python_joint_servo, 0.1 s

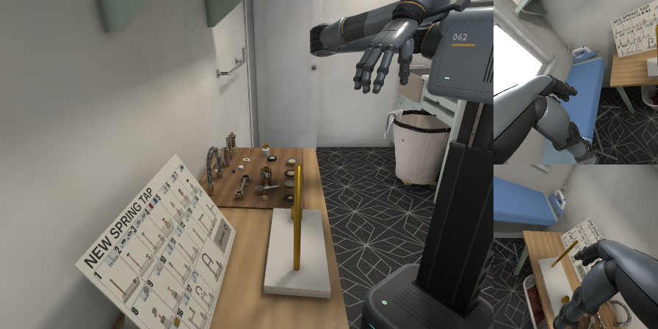R joints 73 55 -51 137 62 -104 88, 465 -39 434, 1 0 -100, 100 0 1, 96, tips 17 -13 122, 29 106 123, 6 107 125, -18 107 121. L joints 7 79 33 126 83 -98 31, 450 394 512, 1 0 -100, -100 0 -1, 96, tips 17 13 122, 29 -106 123, 6 -107 125, -18 -107 121. Torso joints 778. Base. Camera 1094 374 570, -46 -78 -42, -85 53 -6
right.servo_j([1.271, 0.957, -0.883, 2.383, 1.073, -1.809, 1.528])
right.gripper.move(0.096)
right.move_thumb(0.017, -0.013, 0.122)
right.move_index(0.029, 0.106, 0.123)
right.move_middle(0.006, 0.107, 0.125)
right.move_ring(-0.018, 0.107, 0.121)
left.servo_j([0.119, 1.379, 0.580, 2.196, 1.443, -1.708, 0.544])
left.gripper.move(0.096)
left.move_thumb(0.017, 0.013, 0.122)
left.move_index(0.029, -0.106, 0.123)
left.move_middle(0.006, -0.107, 0.125)
left.move_ring(-0.018, -0.107, 0.121)
torso.move(0.778)
base.move(0.000, 0.000, 0.000)

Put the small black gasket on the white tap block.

right.servo_j([1.271, 0.958, -0.880, 2.387, 1.077, -1.812, 1.531])
left.servo_j([0.118, 1.377, 0.586, 2.199, 1.445, -1.713, 0.545])
base.move(0.047, 0.000, 0.000)
